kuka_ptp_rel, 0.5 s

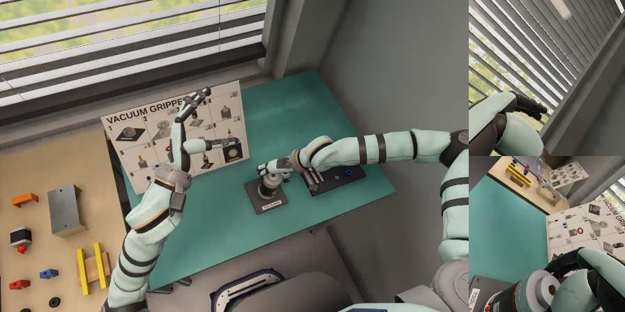R joints 71 61 -87 111 81 -39 23, 431 -123 151, -1 -1 -100, 52 85 -2, 60, tips 13 2 105, 18 75 105, 3 75 105. L joints 38 25 -10 129 49 -49 107, 447 44 540, 15 -98 12, -93 -18 -31, 81, tips 13 10 103, 18 -89 104, 3 -89 105. Torso joints 377. Base. Camera 182 134 953, 40 -19 -90, -35 -93 4

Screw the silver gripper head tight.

R: PTP_REL {A1 -3.19, A2 -10.38, A3 10.55, A4 -22.28, A5 53.56, A6 -35.39, A7 -72.19}
R: GRIP(59.5)
L: PTP_REL {A1 0.05, A2 0.04, A3 0.06, A4 0.06, A5 0.05, A6 -0.09, A7 0.09}
